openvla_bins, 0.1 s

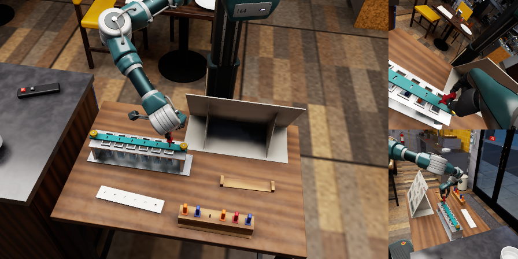R -87 14 1206, -4 63 77, 18 -76 63, 3, tips 15 35 124, 15 61 125, 7 45 62, -10 42 56, -22 42 51. Base. Camera 1099, 4 -66 -75

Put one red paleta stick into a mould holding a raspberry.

128 133 133 128 128 128 0 128 128 128 128 128 128 128 128 128 128 128 128 128 128 128 128 128 128
